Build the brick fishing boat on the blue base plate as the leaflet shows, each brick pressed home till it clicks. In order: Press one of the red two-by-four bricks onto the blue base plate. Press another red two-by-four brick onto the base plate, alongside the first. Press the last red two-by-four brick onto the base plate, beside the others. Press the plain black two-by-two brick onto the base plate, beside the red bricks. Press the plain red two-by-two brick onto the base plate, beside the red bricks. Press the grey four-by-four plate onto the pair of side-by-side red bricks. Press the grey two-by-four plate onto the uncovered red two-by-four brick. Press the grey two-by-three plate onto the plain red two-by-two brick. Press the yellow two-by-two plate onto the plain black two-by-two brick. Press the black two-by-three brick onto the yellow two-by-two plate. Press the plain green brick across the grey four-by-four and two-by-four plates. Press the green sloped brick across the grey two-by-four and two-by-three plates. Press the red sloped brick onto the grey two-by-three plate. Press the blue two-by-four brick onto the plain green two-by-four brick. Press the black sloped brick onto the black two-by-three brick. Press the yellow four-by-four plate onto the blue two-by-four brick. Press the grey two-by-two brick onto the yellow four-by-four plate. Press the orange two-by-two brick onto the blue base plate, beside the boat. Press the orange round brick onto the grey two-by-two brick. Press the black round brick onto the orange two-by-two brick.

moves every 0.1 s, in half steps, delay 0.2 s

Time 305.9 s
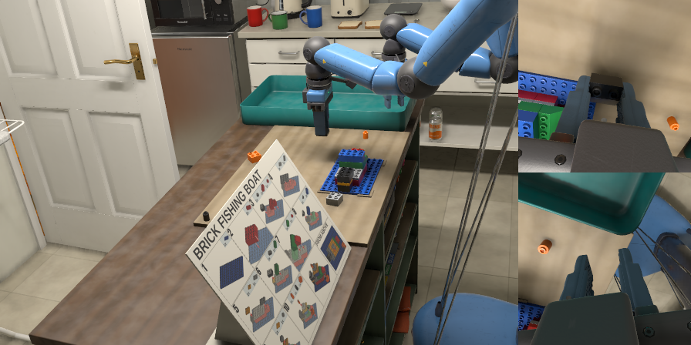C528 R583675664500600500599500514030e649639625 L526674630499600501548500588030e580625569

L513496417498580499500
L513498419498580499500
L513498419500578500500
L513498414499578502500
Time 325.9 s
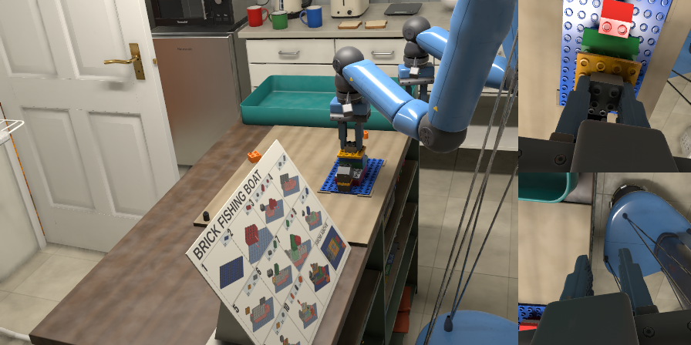C528 R596675652500600500599500490030e650639598 L542676602500600500593500463031e581638536

hold
hold
L500502500500500500510
L500502500500500500509
hold
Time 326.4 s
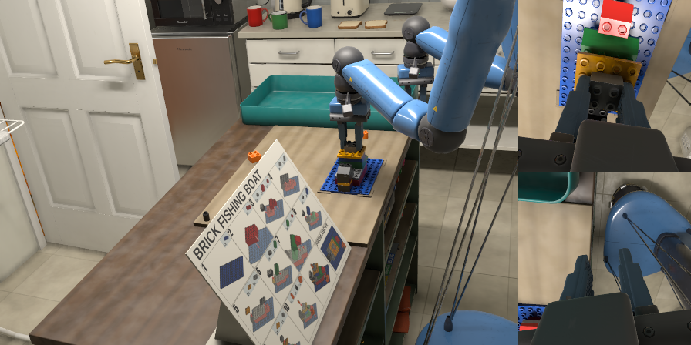C528 R596675652500600500599500490030e650639598 L542676602500600500593500463030e581638536

hold
hold
hold
L500498500
L501482503504500502500
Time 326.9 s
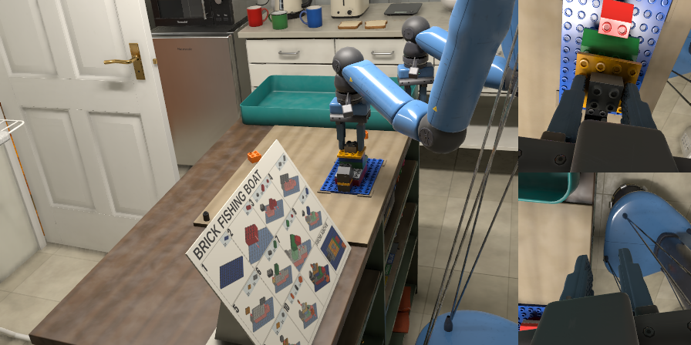C528 R596675652500600500599500490030e650639598 L542676602500600500593500463039e581638536

L497466501507498504500
L480464490509488505500
L459472475507472504506
L432490456503452499500
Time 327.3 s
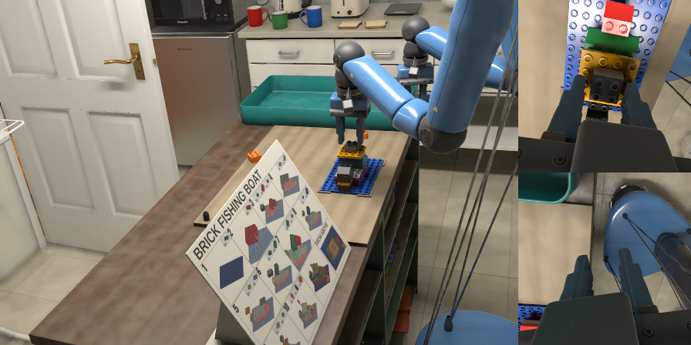C528 R596675652500600500599500490030e650639598 L540670602497600505594504466039e581638535

L412508444498436495500
L407518441495426493500
L408520442494422495500
L408522442495422497500
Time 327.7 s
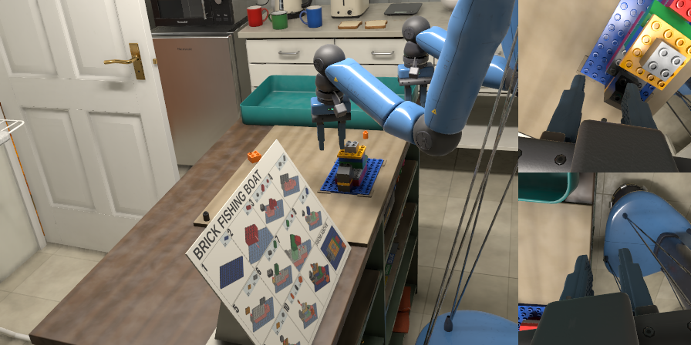C528 R596675652500600500599500490030e650639598 L523671590498600503599501512045e576638533

L408522442496424498500
L413524442498430499500
L419524447500442500500
L444524465500464500500
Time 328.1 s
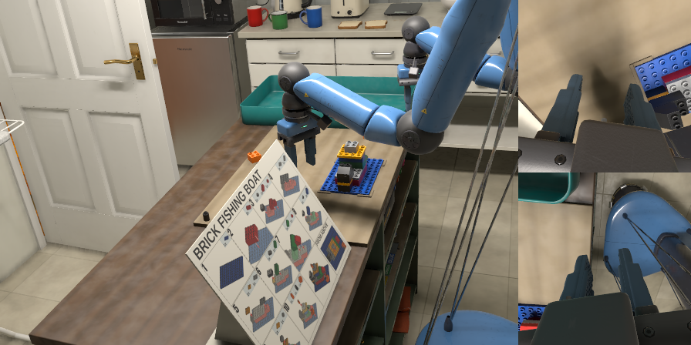C528 R596675652500600500599500490030e650639598 L503676577500600500577500564045e567635533

L471524483499482502500
L489514495
hold
L500498500500500500500
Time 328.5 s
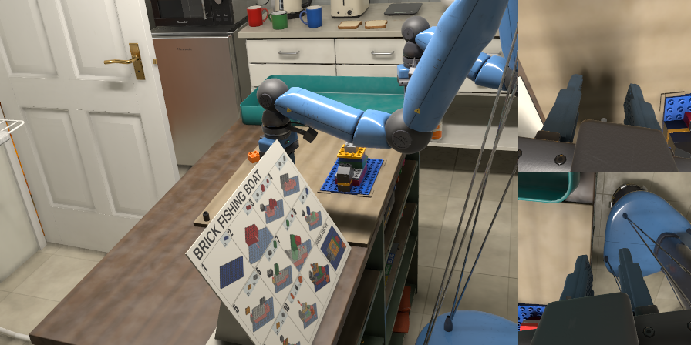C528 R595675652500600500599500490030e650639598 L494681572500600500564500577045e563634532

hold
L500500500
B500500492
B501499478
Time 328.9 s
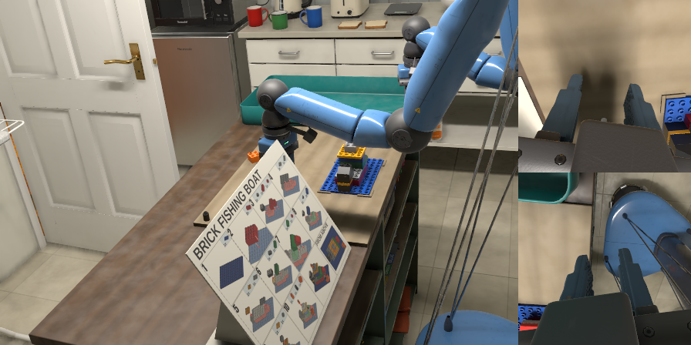C528 R596675652500600500599500490030e650639598 L494681572500600500564500577045e563634532

B501497463
B501495451
B501495440
B501494434
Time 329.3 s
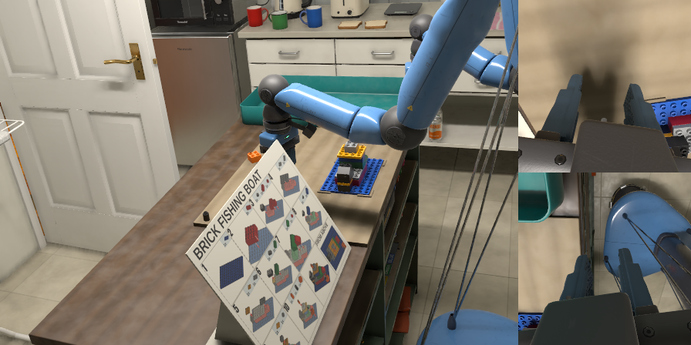C528 R606675656500600500598500479030e655639598 L497681587500600500571499570045e561634541

B501494431
B501494432
B501495436
B501496443
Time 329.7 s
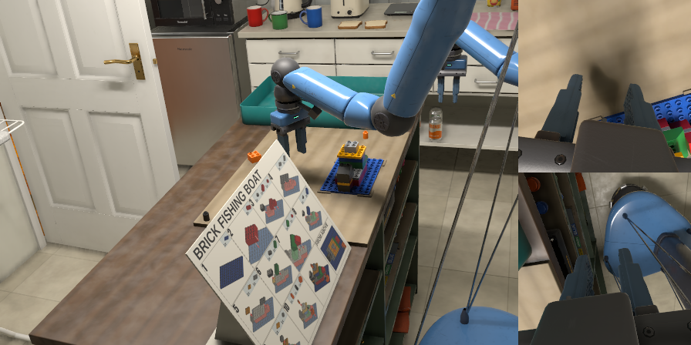C528 R628675662500600500591500459030e663639595 L507681618500600500584500554045e560634559

B501497454
B501497468
B500498483
hold
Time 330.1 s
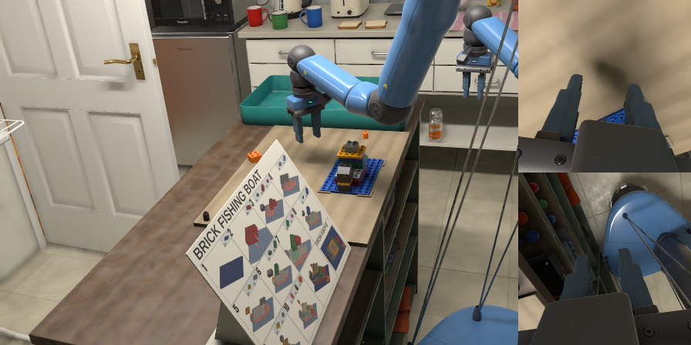C528 R644675664500600500584500447030e669639591 L517681637500600500591500541045e561634571

hold
hold
hold
hold
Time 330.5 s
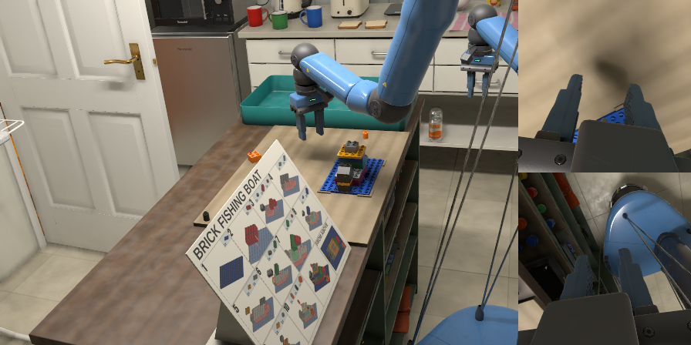C528 R644675663500600500584500446030e669639591 L518681638500600500592500540045e561634572

hold
L481500502
L457502505
L430506509
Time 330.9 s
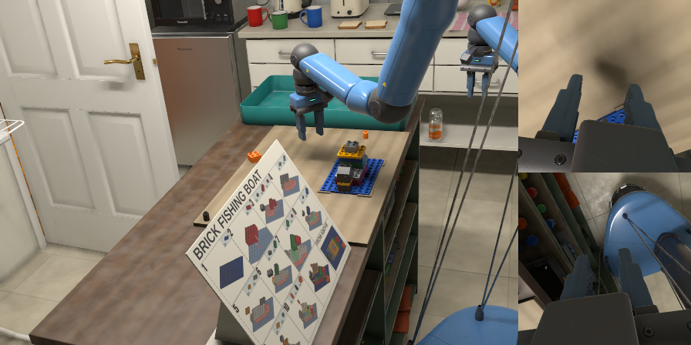C528 R645675664500600500584500446030e669639591 L517681638500600500592500540045e560634572

L407508511
L393508512
L390508513
L394514513
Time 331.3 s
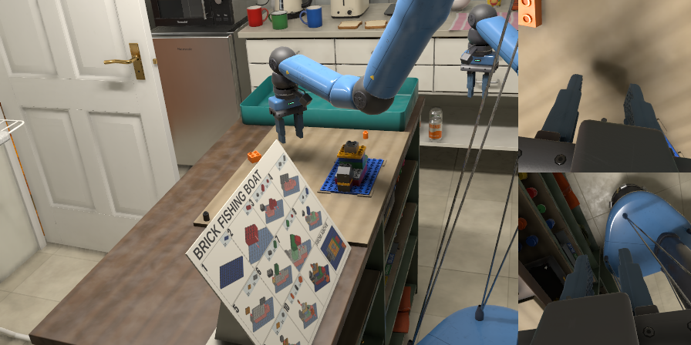C528 R644675663500600500584500446030e669639591 L497682640501600500592499540045e549627579

L406522512
L436528507
L467528503
L487518503
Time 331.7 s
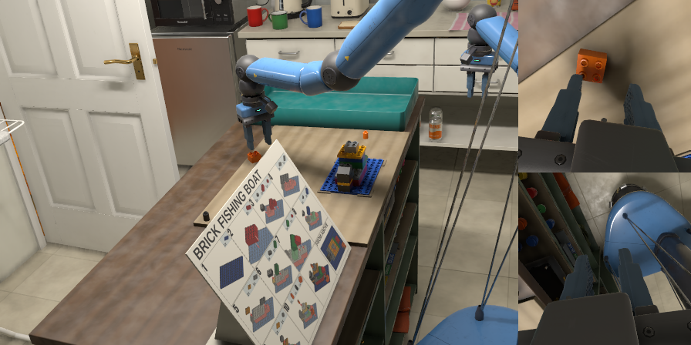C528 R644675664500600500584500446030e669639591 L477687642501600500592499540045e534613588

L497506501
hold
hold
L500510500
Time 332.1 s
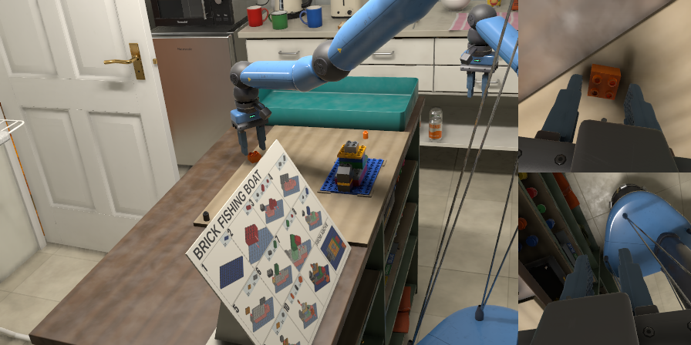C528 R645675664500600500584500446030e669639591 L476690642500600500592500540045e532611589

L498520499
L498522499
L501518498500500500460
L501510498500502500460
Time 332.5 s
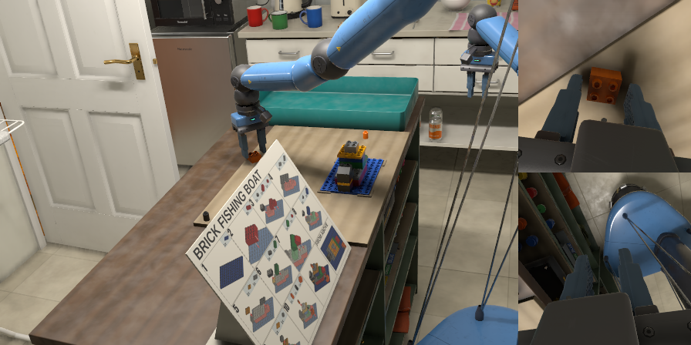C528 R644675664500600500584500446030e669639591 L476693642500600500592500540045e530609590

L500502500500502500460
L500498500500500500460
L500500500500498500469
hold
